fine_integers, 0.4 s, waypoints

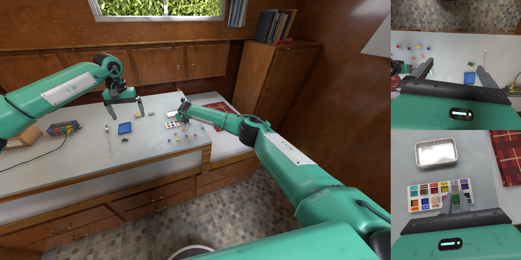R 873 -71 30, 60 2 -80, 17 -98 11, 18. L 669 191 245, 0 0 -100, 0 100 0, 110. Camera 140 -15 584, 74 -14 -66, -18 -98 0
87283,-7145,3037,29209,3067,9724,1792,66940,19064,24521,-4,-31397,-1,11000

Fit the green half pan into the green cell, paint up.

87324,-7072,2854,29219,3066,9698,1316,66937,19039,24523,-4,-31406,-11,11000
